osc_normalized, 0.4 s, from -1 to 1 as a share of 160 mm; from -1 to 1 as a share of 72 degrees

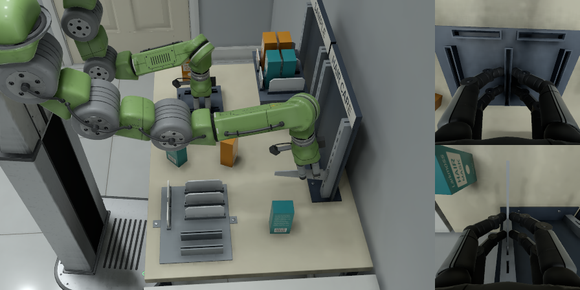R 692 -90 130, 21 3 -98, -15 99 0, 2, tips 19 -8 146, 18 10 147, -18 9 147, -18 -9 146. L 364 221 39, 0 0 -100, -16 99 0, 11, tips 18 13 147, 18 -13 147, -18 -13 147, -18 14 147. Base. Camera 501 -847 1158, -5 63 -78, 100 7 -1

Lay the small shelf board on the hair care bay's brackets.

[-0.006, 0.000, 0.084, 0.000, 0.000, 0.000, 0.63, 0.000, -0.064, 0.005, 0.000, 0.053, 0.008, 0.000, 0.060, 0.002, 0.000, -0.057, 0.008, -0.002, 0.000, 0.001, 0.000, 0.000, 0.000, 1.00, 0.000, -0.113, -0.059, 0.000, 0.162, -0.091, 0.000, 0.161, -0.090, 0.000, -0.164, -0.090, 0.000, 0.000, 0.000]
